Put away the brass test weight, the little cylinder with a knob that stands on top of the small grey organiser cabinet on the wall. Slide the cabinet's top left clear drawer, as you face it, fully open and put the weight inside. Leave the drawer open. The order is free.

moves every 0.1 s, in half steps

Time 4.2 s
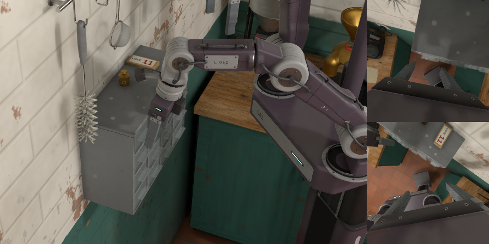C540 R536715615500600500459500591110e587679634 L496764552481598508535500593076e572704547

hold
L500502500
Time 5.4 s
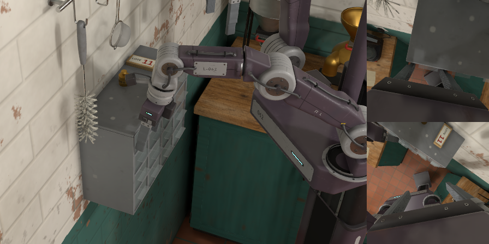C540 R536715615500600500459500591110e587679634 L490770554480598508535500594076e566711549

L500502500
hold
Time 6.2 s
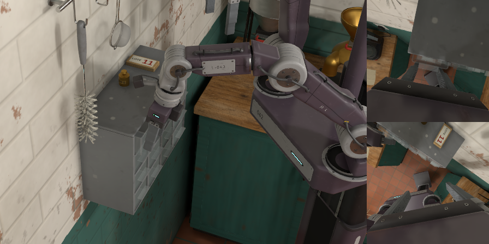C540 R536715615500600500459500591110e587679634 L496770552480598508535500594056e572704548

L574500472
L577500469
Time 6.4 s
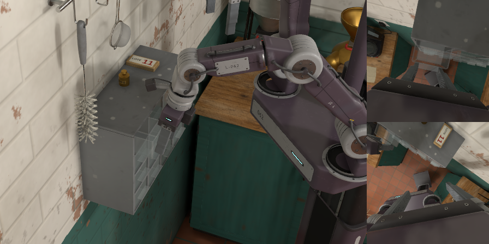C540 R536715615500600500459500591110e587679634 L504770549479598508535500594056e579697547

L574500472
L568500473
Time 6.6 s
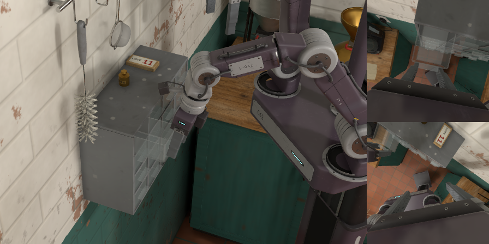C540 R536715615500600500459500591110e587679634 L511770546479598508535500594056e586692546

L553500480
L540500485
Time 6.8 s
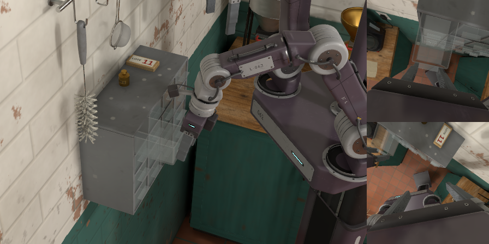C540 R536715615500600500459500591110e587679634 L516770544479598508535500594056e591689545

L526500489
L519500493
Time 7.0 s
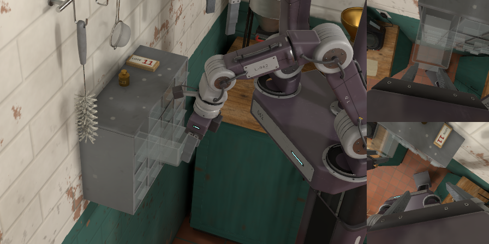C540 R536715615500600500459500591110e587679634 L519770543480598507535500594056e593688545

hold
hold
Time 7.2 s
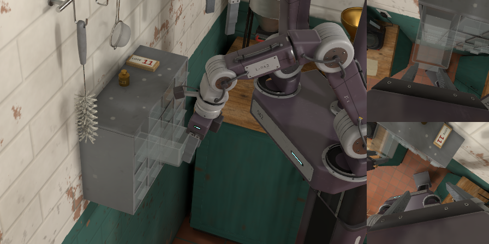C540 R536715615500600500459500591110e587679634 L519770543480598507535500594056e594687545

hold
hold
L505500497499500498514
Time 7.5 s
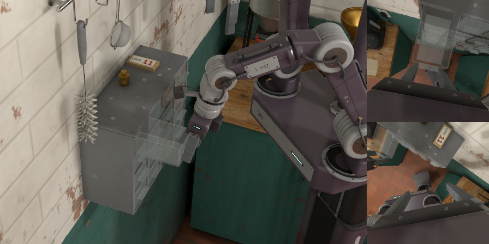C540 R536715615500600500459500591110e587679634 L519770543480598507535500594056e594687545

hold
hold
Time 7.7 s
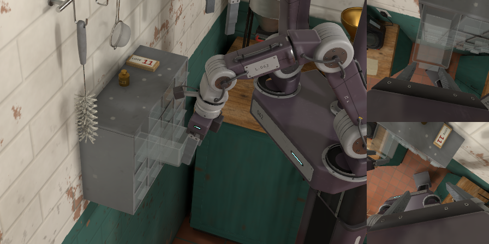C540 R536715615500600500459500591110e587679634 L519770543481598507535500594070e594687545

hold
L503494501
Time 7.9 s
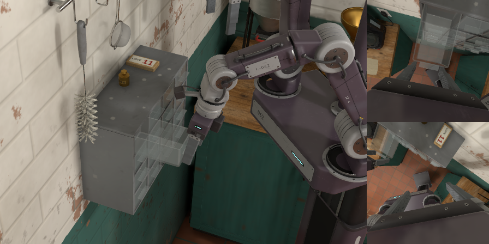C540 R536715615500600500459500591110e587679634 L520770543481598507535500594070e594687545

L503480501
L504458500
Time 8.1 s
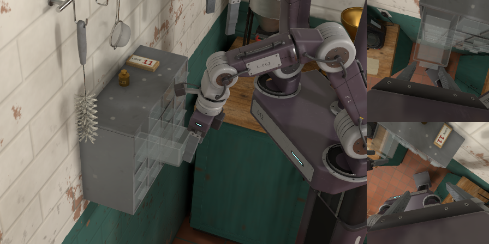C540 R536715615500600500459500591110e587679634 L520767543481598507535500594070e594687545

L508436498
L497428511503500505486
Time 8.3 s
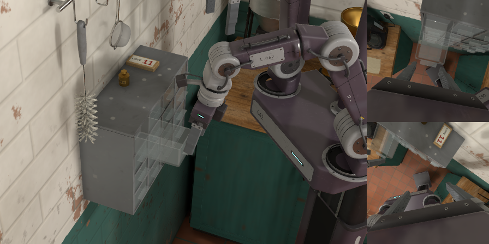C540 R536715615500600500459500591110e587679634 L520759543480598507535500594070e596686545

L476436538506500513500
L454454563509500518500
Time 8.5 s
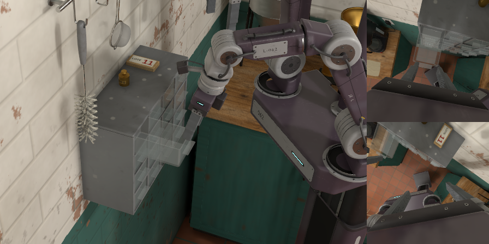C540 R536715615500600500459500591110e587679634 L517752548475596509535500594056e597685546

L440472578509500523500
L432482585510500524500
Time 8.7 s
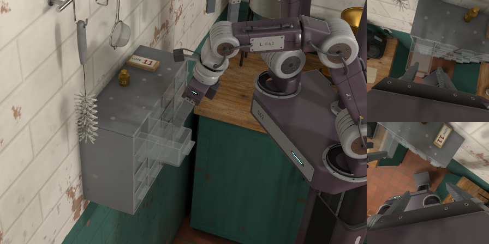C540 R536715615500600500459500591110e587679634 L510750556467594512535500594056e597686548

L431486586510500524500
L432486585511500526500
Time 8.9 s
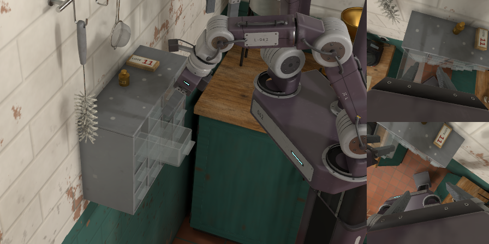C540 R536715615500600500459500591110e587679634 L503748565459590515535500594056e595687550

L432484585511500526500
L432484585509502527500
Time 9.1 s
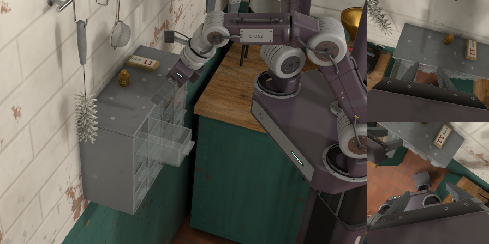C540 R536715615500600500459500591110e587679634 L496746574451585518535500594056e593688552

L432484585509502527500
L438484582511500526500
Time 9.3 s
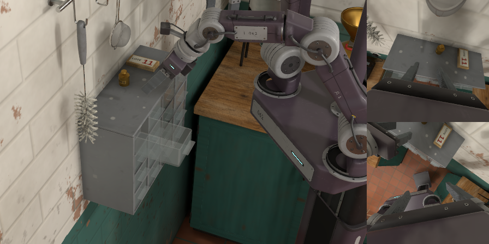C540 R536715615500600500459500591110e587679634 L489744583444580521535500594056e590690555

L442486575510500524500
L454490559508500521500
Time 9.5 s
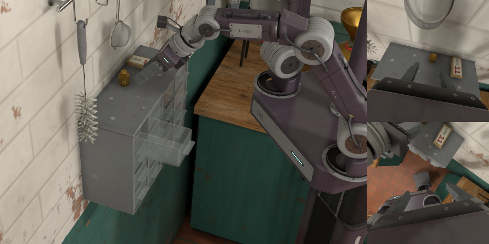C540 R536715615500600500459500591110e587679634 L483743591438575523535500594056e588691558

L467492541507500515500
L482494525
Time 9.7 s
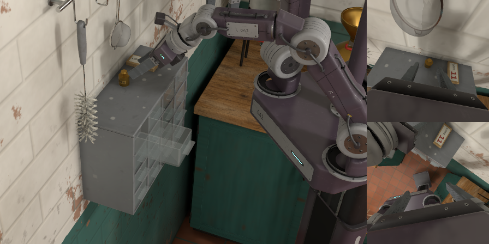C540 R536715615500600500459500591110e587679634 L480742595435572524535500594056e586693560

L494500509502500503500
hold
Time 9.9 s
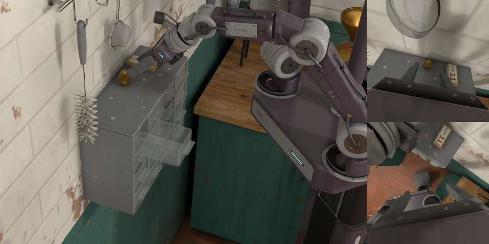C540 R536715615500600500459500591110e587679634 L479742595434571525535500594056e585693560

hold
hold
hold
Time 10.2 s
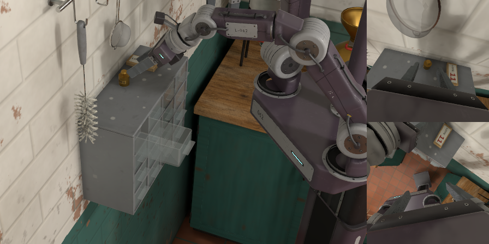C540 R536715615500600500459500591110e587679634 L479742595434571525535500594056e585693560

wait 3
L494512501
L483524506
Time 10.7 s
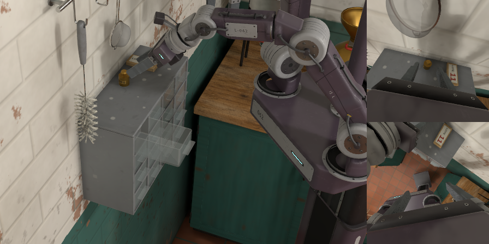C540 R536715615500600500459500591110e587679634 L479742595434571525535500594056e585694560

L471534510
L465538512
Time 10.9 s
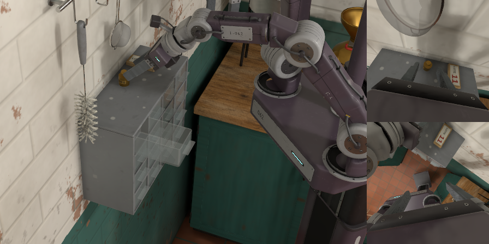C540 R536715615500600500459500591110e587679634 L476746596434571525535500594056e582696561

L470534511
L477526509
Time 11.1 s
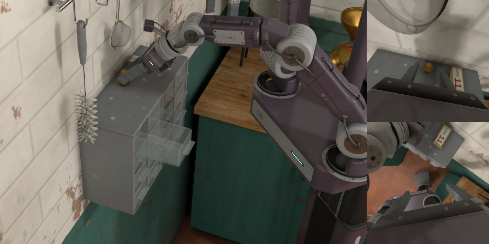C540 R536715615500600500459500591110e587679634 L472750598434571525535500594056e578700563

L485520507
L489516505
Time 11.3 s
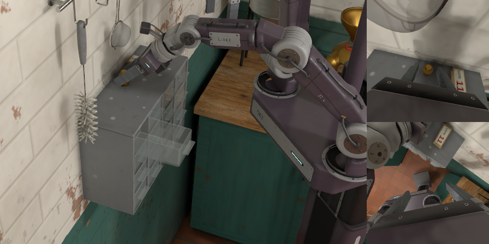C540 R536715615500600500459500591110e587679634 L470752599434571525535500594056e576702563

L494510501
hold
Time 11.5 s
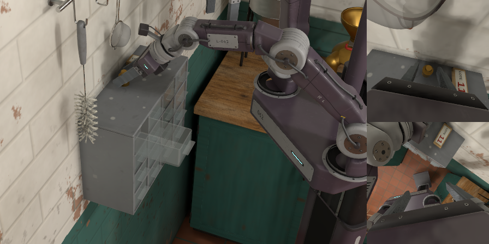C540 R536715615500600500459500591110e587679634 L469753599434571525535500594056e575703564

hold
L502502499500500500460
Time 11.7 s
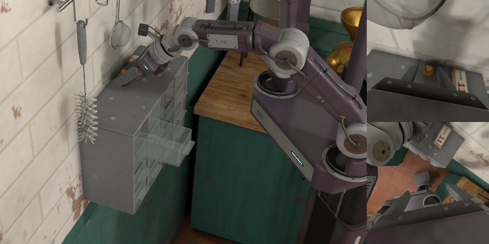C540 R536715615500600500459500591110e587679634 L469753599434571525535500594056e575703564

L502502499500500500460
L502502499500500500460
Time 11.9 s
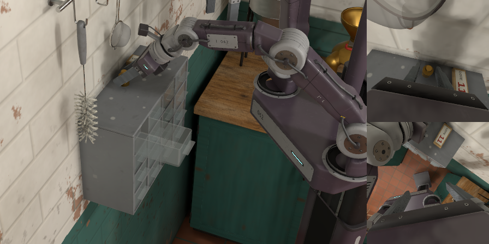C540 R536715615500600500459500591110e587679634 L469753599434571525535500594032e575703564

L502500499500500500460
L502500499500500500490
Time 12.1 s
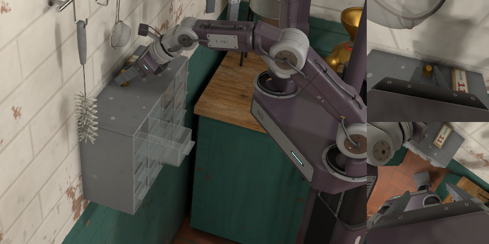C540 R536715615500600500459500591110e587679634 L469753599434571525535500594030e575703564

L502500499501500502490
L503500498501500502490
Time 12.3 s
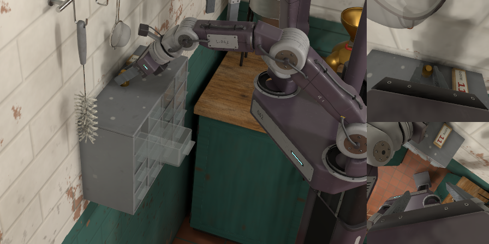C540 R536715615500600500459500591110e587679634 L469753599434571525535500594030e575703564

L510494497
L516486495
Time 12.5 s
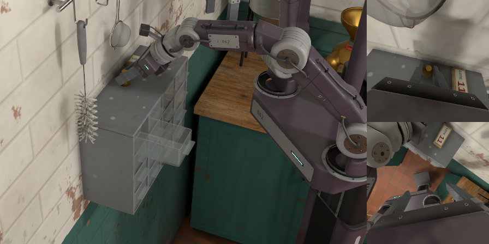C540 R536715615500600500459500591110e587679634 L470752599434571525535500594030e576702563

L521476492
L526474489
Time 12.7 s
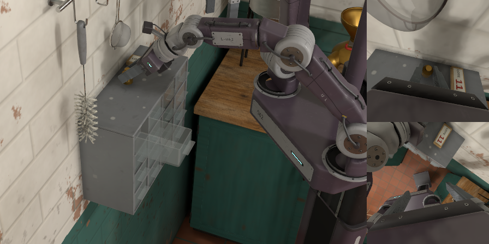C540 R536715615500600500459500591110e587679634 L472749598434570525535500594030e578700563

L524476490
L519482493
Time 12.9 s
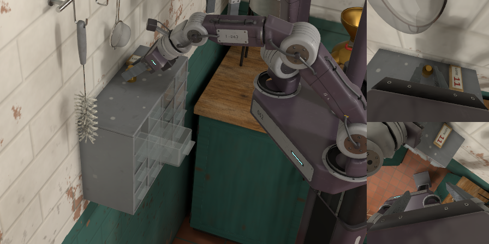C540 R536715615500600500459500591110e587679634 L475747597434570525535500594030e581697562

hold
L503498498
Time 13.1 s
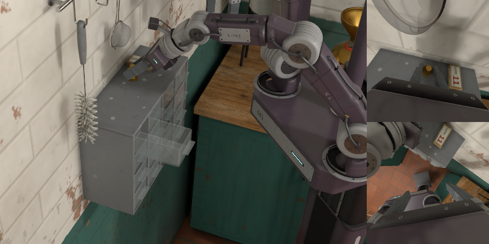C540 R536715615500600500459500591110e587679634 L476746597434571525535500594030e582696561

hold
hold
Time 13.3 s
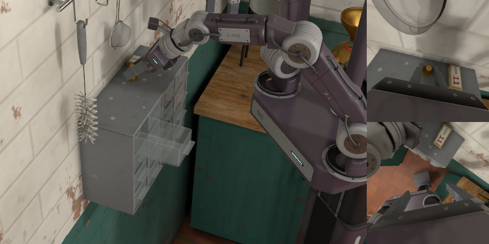C540 R536715615500600500459500591110e587679634 L475746596434571525535500594030e582696561

L510500485
L517500466
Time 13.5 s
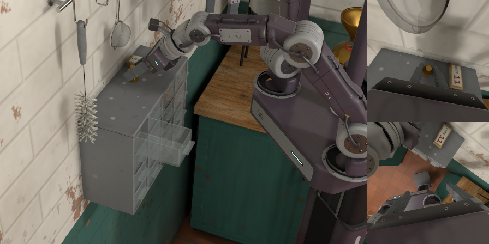C540 R536715615500600500459500591110e587679634 L476746595434570525535500594030e582696561

L525498441
L532500422
